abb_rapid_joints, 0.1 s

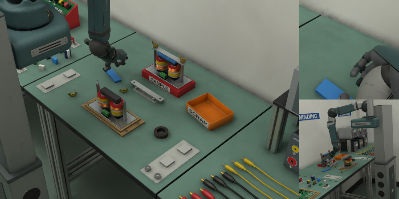R joints -23 89 97 -48 32, 486 216 39, 1 35 -94, 100 -3 -1, 22, tips 16 21 106, 17 72 107, 6 43 74. Torso joints 935. Base. Camera -419 -1095 1136, 50 60 -62, 76 -65 -1
MoveAbsJ [-23.2,89.0,97.2,-47.5,32.0], vmax, fine, tool0;
g_MoveTo 21.5;
Set_thumb [16.4,21.0,106.0];
Set_index [16.7,71.9,107.3];
Set_middle [6.4,43.2,73.9];
Set_torso [934.6];
Set_base [0.0,0.0,0.0];

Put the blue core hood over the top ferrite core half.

g_MoveTo 20.0;
Set_thumb [16.4,21.8,105.9];
Set_index [16.8,71.4,108.0];
Set_middle [6.4,43.2,74.5];
Set_base [-0.1,0.0,0.0];
